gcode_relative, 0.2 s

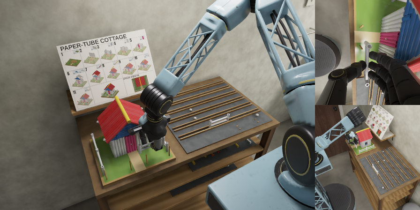R 541 215 148, 26 -2 -97, 96 -6 26, 3, tips 0 -15 176, 30 11 178, 0 12 178, -30 12 178. Base. Camera -77 489 870, 70 -35 -62, -47 -88 -3

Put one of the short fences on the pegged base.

G91 G1 X2.4 Y46.0 Z1.9 A0.0 B0.0 C0.0 S0.0
